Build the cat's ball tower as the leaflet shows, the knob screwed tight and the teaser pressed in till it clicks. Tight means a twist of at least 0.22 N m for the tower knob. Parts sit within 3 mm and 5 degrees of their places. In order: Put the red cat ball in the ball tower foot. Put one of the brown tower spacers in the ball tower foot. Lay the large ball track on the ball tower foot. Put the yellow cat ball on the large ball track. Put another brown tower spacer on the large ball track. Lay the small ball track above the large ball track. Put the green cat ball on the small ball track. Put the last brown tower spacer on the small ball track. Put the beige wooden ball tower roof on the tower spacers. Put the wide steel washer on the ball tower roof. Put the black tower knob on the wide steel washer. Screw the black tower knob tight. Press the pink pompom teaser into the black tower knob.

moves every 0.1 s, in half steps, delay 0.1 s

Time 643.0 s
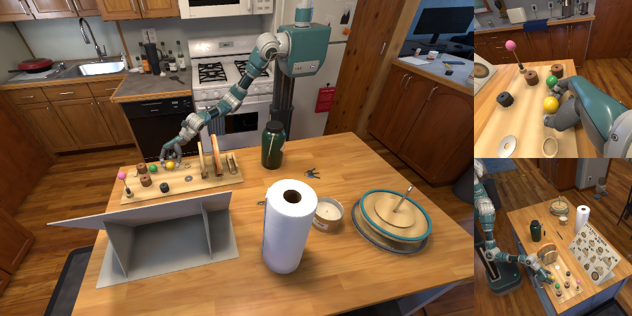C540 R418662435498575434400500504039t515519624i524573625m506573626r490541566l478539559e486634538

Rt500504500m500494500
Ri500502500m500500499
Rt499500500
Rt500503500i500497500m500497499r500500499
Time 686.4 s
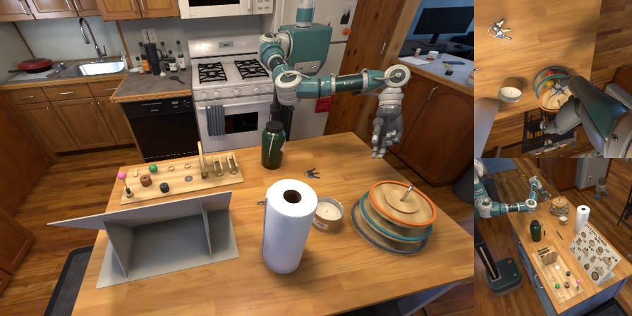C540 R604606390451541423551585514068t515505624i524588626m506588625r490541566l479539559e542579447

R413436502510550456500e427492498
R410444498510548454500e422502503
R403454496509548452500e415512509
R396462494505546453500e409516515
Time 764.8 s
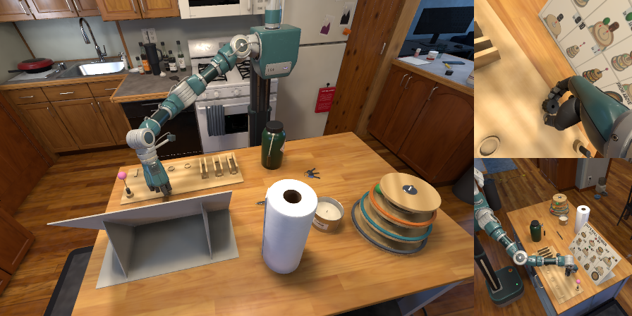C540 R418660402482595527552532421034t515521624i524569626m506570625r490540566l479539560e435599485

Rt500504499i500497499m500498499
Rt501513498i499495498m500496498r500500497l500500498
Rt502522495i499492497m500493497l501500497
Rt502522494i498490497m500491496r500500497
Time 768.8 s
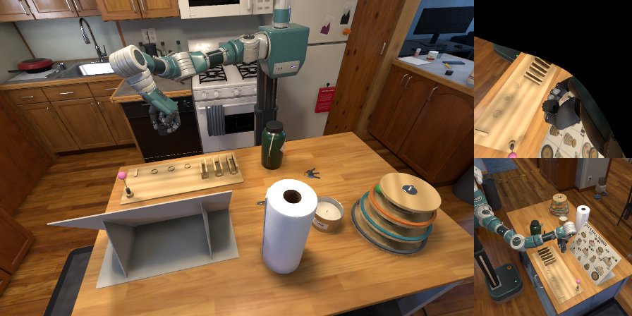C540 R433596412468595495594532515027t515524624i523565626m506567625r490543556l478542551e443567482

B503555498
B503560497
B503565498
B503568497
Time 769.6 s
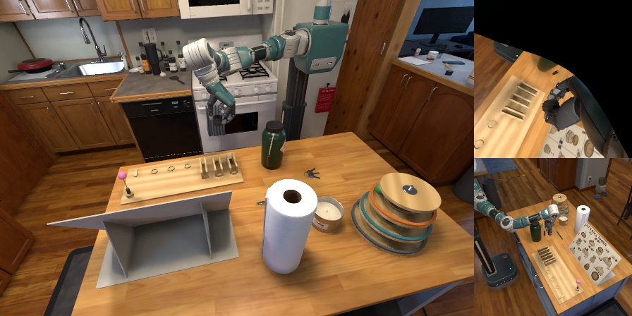C540 R485596425468595495594532514027t515524624i523565626m506567625r490543556l478542551e499567496

B503577498
B503577497
B504576497
B504575497
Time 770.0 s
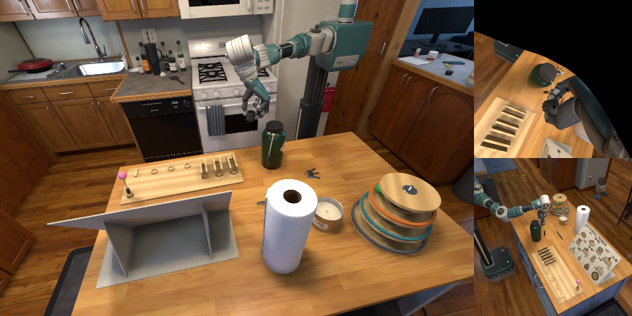C540 R511596431468595495594532513027t515524624i523565626m506567625r490543556l478542551e522567501

B503572498
B503569497
B503566497
B503562497
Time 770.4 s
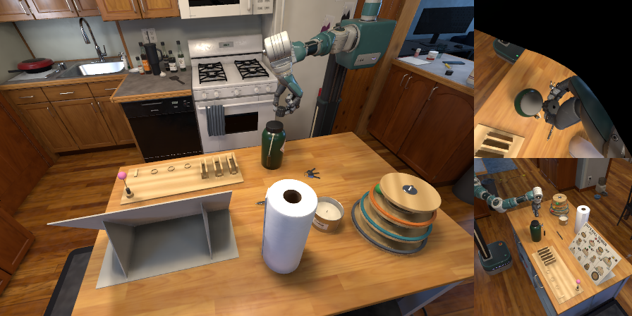C540 R540596437468595495594532513027t515524624i523565626m506567625r490543556l478542551e551567507

B503556498
B503551499
B502545499
B501539499
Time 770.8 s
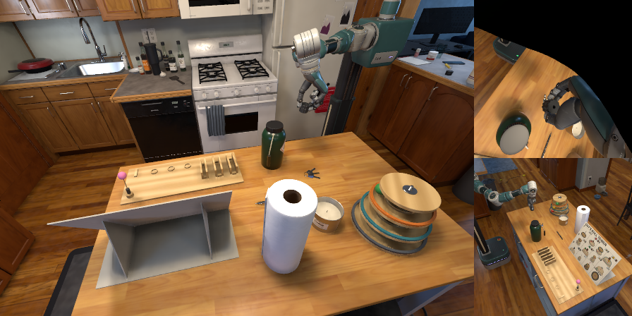C540 R562596442468595496594532512027t515524624i523565626m506567625r490543556l478542551e574567512

B501532499
B501526499
Rt503521494 B501519499
B501512499
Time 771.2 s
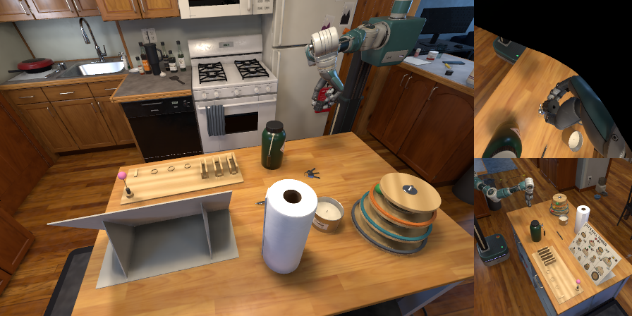C540 R575596445468595496594532512027t515524624i523565626m506567625r490543556l478542551e588567515

hold
B505501500
B512499500
B521499499
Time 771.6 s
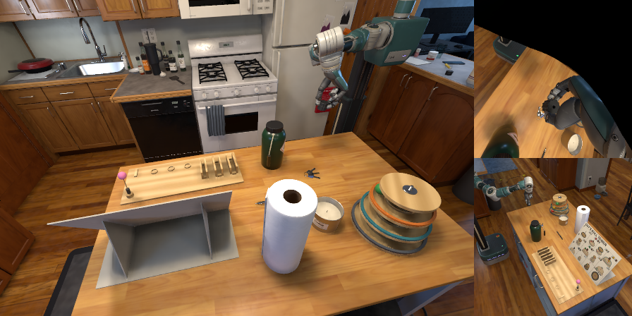C540 R578596445468595496594532511027t515525624i523565626m506567625r490543556l478542551e591567515

B529499499
B537499499
B543499499
B548498498
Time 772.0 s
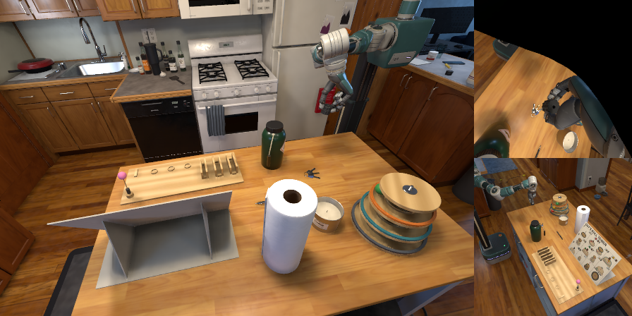C540 R580596435468595496594532511027t515525624i523565626m506567625r490543556l478542551e592567505

B552498498
B554498497
B555498498
B555498498
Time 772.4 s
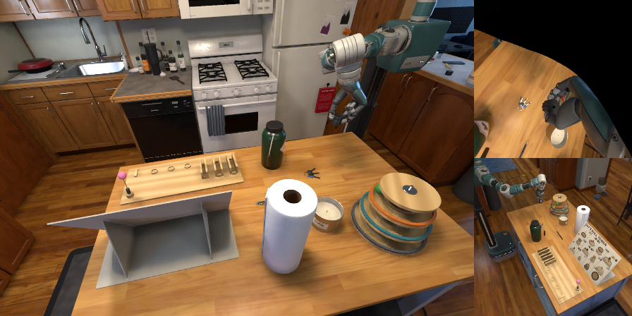C540 R583596412468595496594532511027t515525624i523565626m506567625r490543556l478542551e596567480

R502496506500500500500 B553498498
B550498498
R504498505 B545498498
B540498498
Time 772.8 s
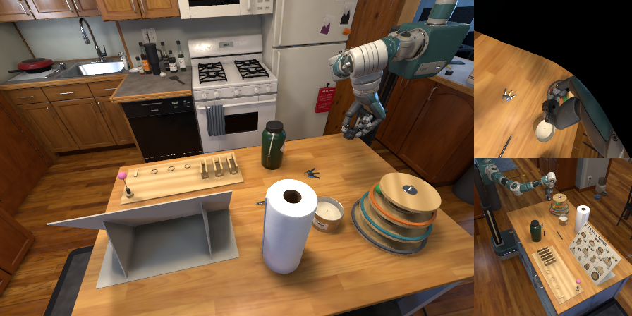C540 R585596394468595497594532510027t515525624i523565626m506567625r490543556l478542551e599567464

B533499498
B526499499
B518499500
B509499500
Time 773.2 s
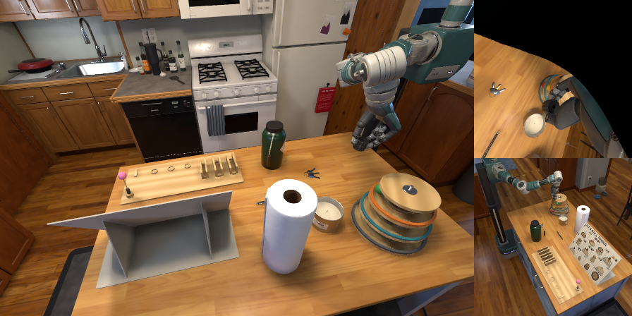C540 R587596381468595497594532510027t515525624i523565626m506567625r490543556l478542551e601567451

hold
hold
hold
hold
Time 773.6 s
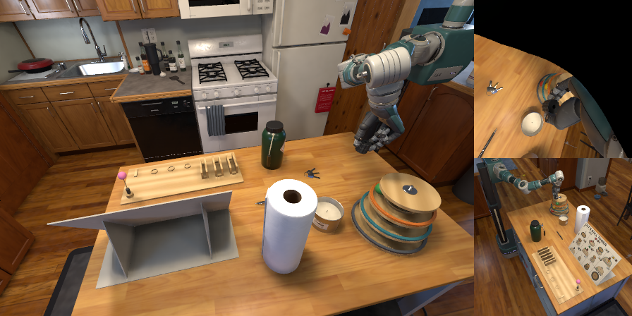C540 R587596379468595497594532510027t515525624i523565626m506567625r490543556l478542551e601567449

hold
hold
hold
hold
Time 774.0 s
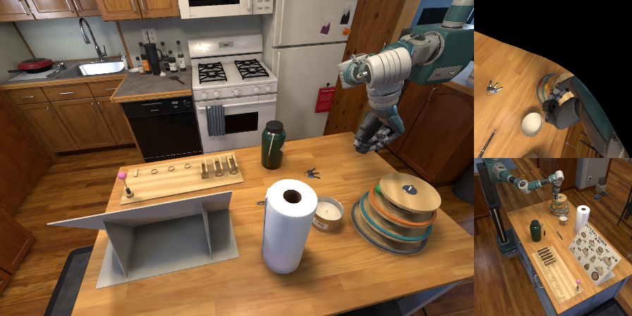C540 R587596378468595497594532510027t515525624i523565626m506567625r490543556l478542551e601567448

R514500498500488500500
R526504491501474498500e512490478
R541508482501460498500e514480475
R545508481501452498500
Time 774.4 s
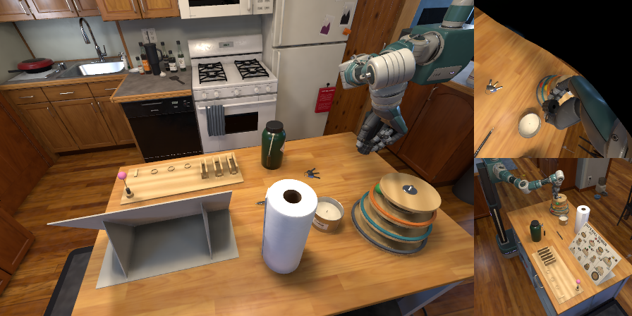C540 R589597377469595494593531518027t515525624i523565626m506567625r490543556l478542551e602567446

R550510480501448496500
R552512477503446495500
R551510475503444495500
R552510477503444497500e533464464
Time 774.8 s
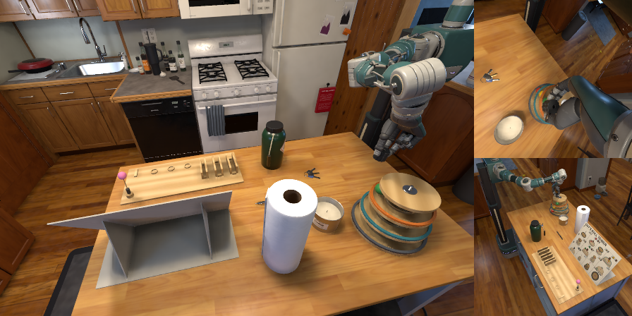C540 R599599372475596486582529550027t515525624i523565626m506567625r490543556l478542551e606563441

R550510478501446496500e532468466
R550510478501446496500e536476465
R550514478501448496500e539490460
R549520476501452498500e541500460
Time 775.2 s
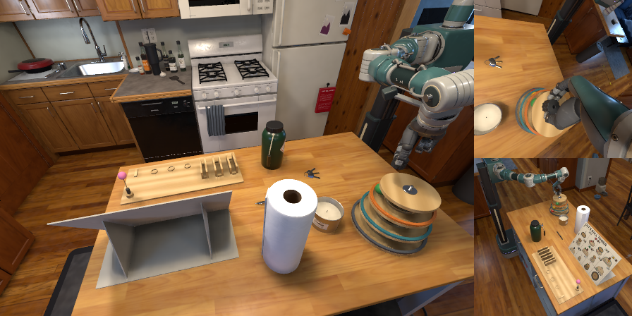C540 R609601366485597479557526578027t515525624i523565626m506567625r490543556l478542551e612557434

R542526480501460498500e536504465
R537530483502468499500
R528530490500478500500
R519526495500488500500
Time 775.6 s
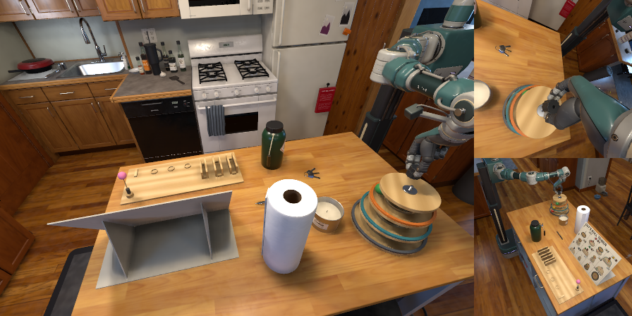C540 R618606361493597477532524592027t515525624i523565626m506567625r490543556l478542551e619557428

R510516499
R505506503498498501500
hold
hold
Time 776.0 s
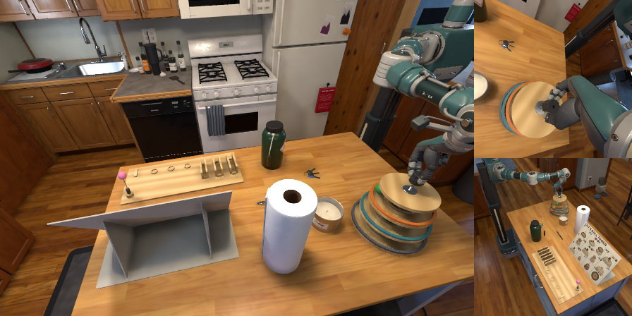C540 R620610359494597477527524593027t515525624i523565626m506567625r490543556l478542551e620559427

hold
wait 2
R502498506
hold
hold
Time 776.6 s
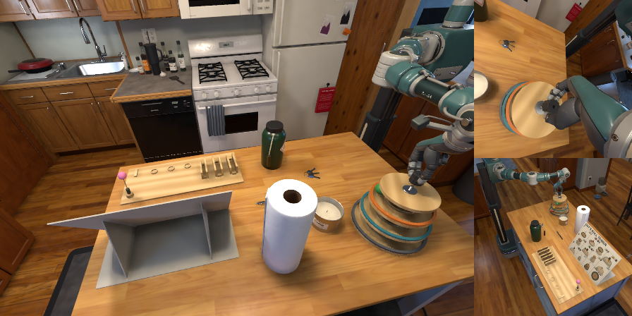C540 R620610360494597476527524593027t515525624i523565626m506567625r490543556l478542551e619559427

hold
R501502502502500499500t501521494i499490497
R498504499
R495506497502500499500
R495504497502500499500
